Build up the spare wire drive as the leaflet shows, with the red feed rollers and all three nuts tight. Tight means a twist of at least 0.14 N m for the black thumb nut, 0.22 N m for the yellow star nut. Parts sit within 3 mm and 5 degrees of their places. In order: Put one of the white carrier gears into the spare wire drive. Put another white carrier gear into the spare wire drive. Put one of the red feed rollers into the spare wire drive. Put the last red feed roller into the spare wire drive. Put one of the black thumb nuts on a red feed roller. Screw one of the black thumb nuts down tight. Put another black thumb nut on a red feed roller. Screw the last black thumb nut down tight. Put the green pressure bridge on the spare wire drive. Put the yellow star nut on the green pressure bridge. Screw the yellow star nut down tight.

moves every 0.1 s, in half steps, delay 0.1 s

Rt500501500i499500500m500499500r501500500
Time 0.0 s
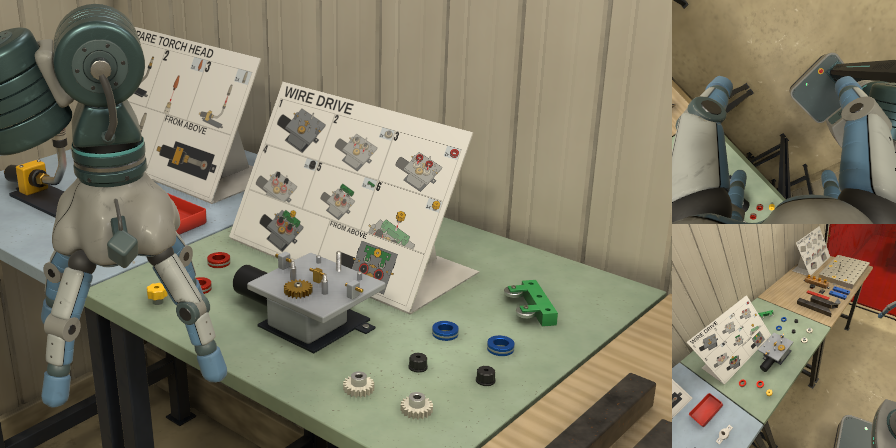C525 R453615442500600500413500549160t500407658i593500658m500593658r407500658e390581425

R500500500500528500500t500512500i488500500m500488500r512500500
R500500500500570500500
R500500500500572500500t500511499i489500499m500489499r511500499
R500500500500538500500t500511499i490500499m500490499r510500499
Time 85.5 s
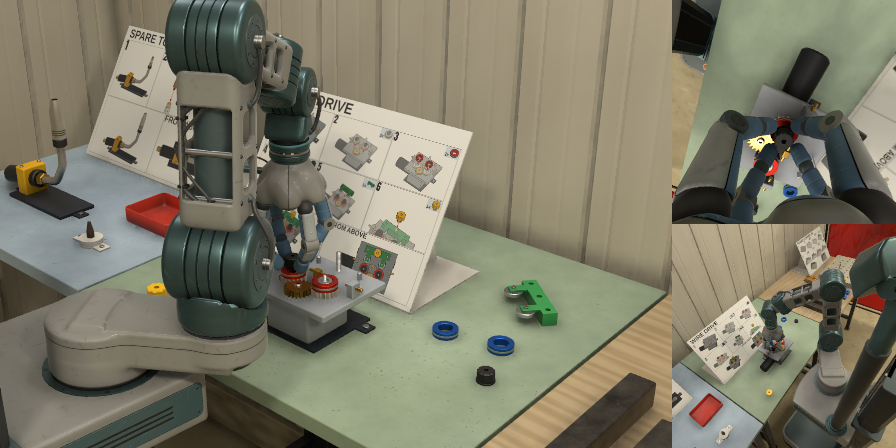C525 R482667587500600500582500557031t500475658i525500658m500525658r475500657e466568526

R500500500500394500500
R500500500500394500500
R500500500500396500500
R500500500500396500500
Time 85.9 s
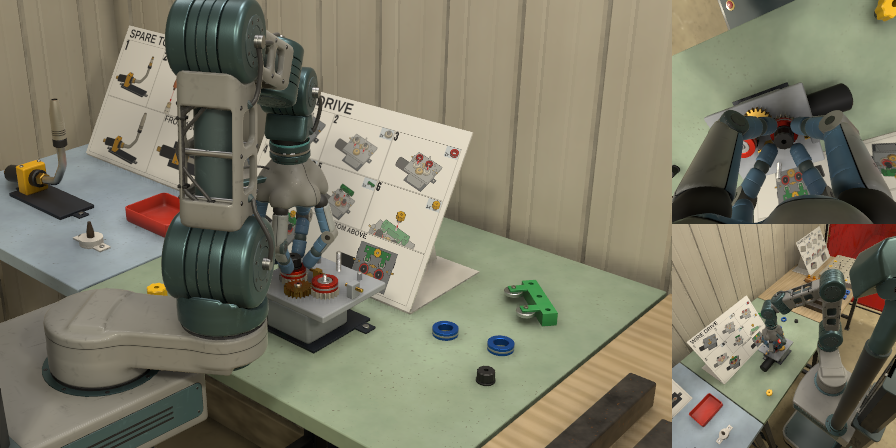C525 R482667587500600500509500600031t500475658i525500658m500525658r475500657e466568526

R500500500500394500500
R500500500500394500500
R500500500500396500500
R500500500500396500500
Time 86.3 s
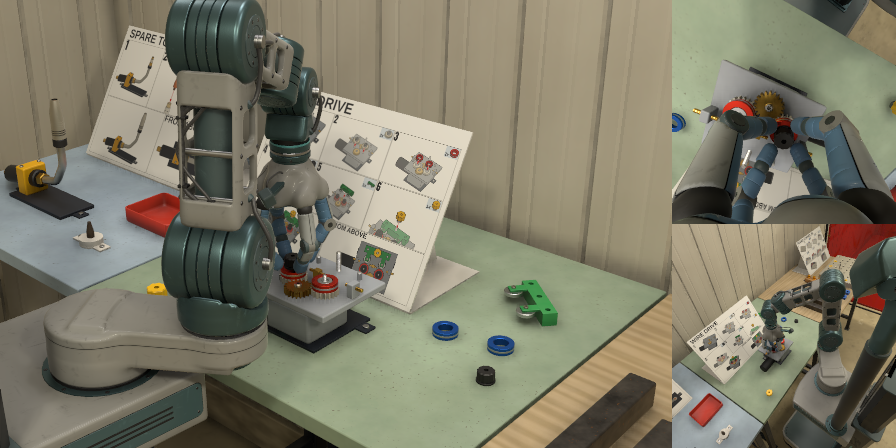C525 R482667588500600500437500578031t500475658i525500658m500525658r475500657e466568526

R500500500500394500500
R500500500500394500500
R500500500502396501500
R500500500502396501500
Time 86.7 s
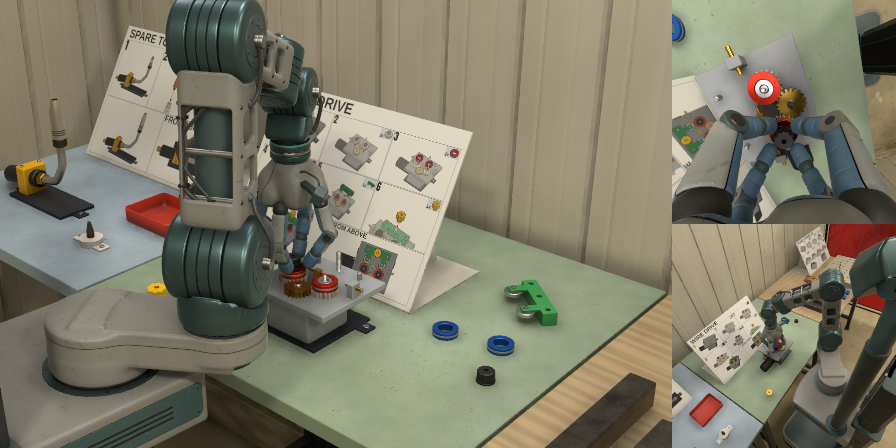C525 R482667588500600499402500521031t500475658i525500658m500525658r475500657e466568526

R500500500500402500500
R500500500501438498500
R500498500501476498500
R501498498500496500500
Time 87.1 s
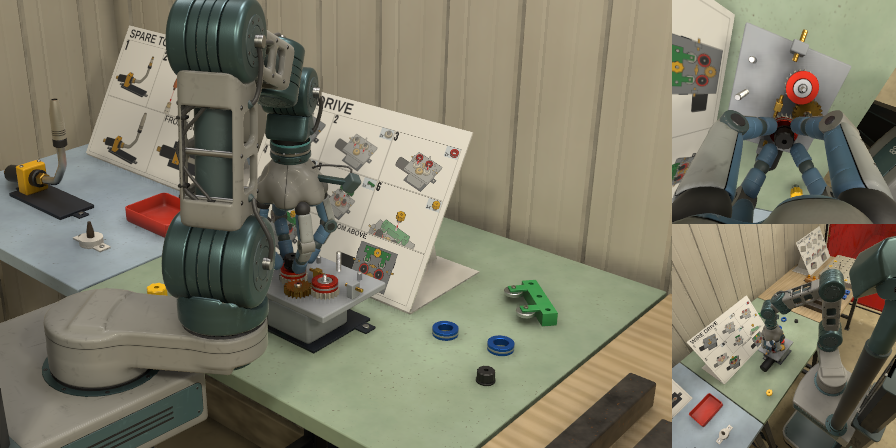C525 R482667588500600500409500458031t500475658i525500658m500525658r475500657e466568526

R500500500
hold
Rt500505500i494500500m500495500r505500500
hold
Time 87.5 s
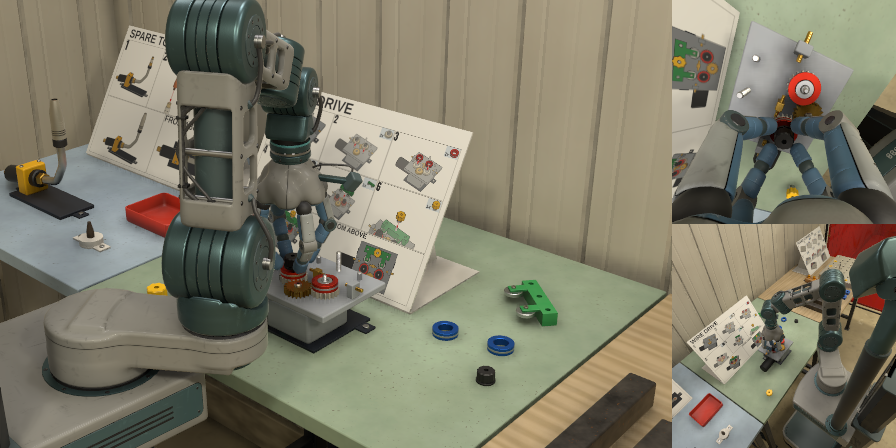C525 R482667587500600500410500457031t500475658i525500658m500525658r475500657e466568526

R500500500500502500500t500505500i494500500m500495500
Rt500506500i494500500m500495500r505500500
R500500500500512500500t500502499i497500498m500498499r501500499
R500500500500526500500t500507496i489500494m500490495r510500495
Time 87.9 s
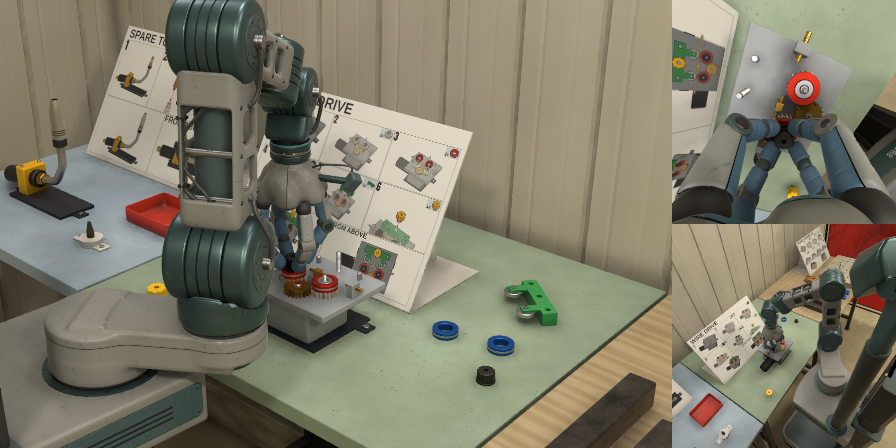C525 R482667587500600500410500457023t500479658i521500659m500521658r479500658e466568526

R500500500500552500500t500512493i481500489m500481489r518500490
R499500502500584500500t500515492i476500487m500477487r522500488
R499498502500604500500
R499498502500610500500
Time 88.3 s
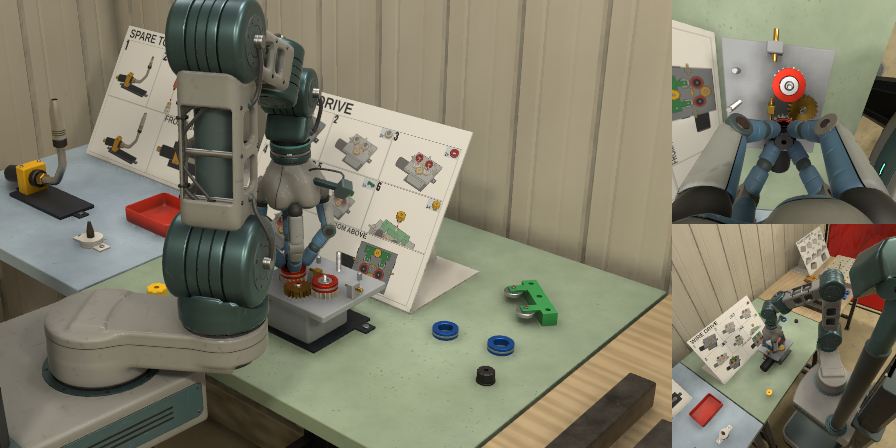C525 R482667587500600500400500494019t500481657i519500657m500519657r481500656e466568526

R499498502500612500500i478500488
R499498502500612500500
R499498502500612500500
R499498502500612500500
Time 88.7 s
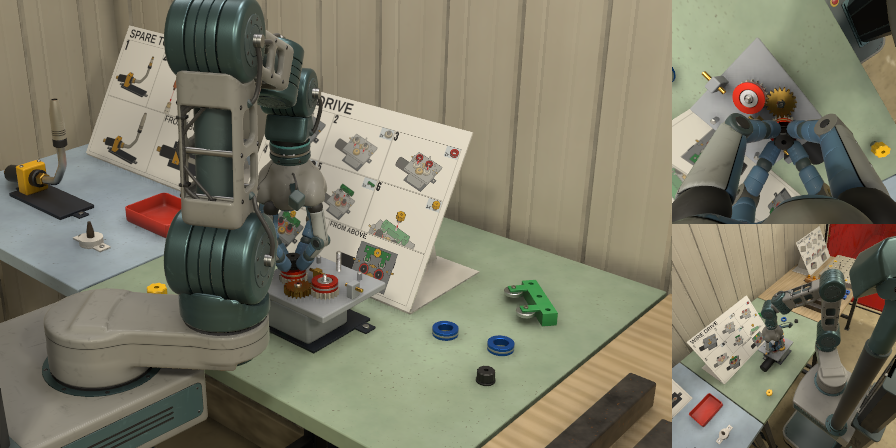C525 R482667587500600500434500575019t500481657i519500657m500519657r481500656e465568526

R499498502500612500500
R499498502500612500500
R501498503500612500500
R501498503499612502500
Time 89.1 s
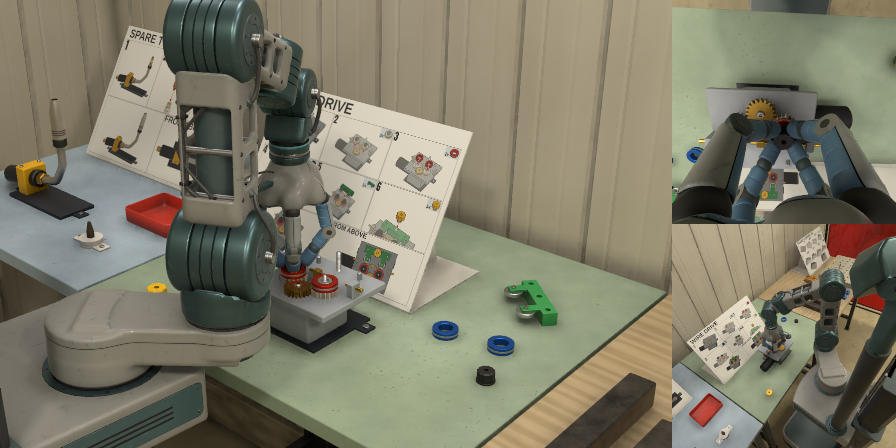C525 R482667587500600500500500600019t500481657i519500657m500519657r481500656e465567526

R502498501499612502500
R502498501500612500500
R500498500500612500500e504500497
R500498500500612500500
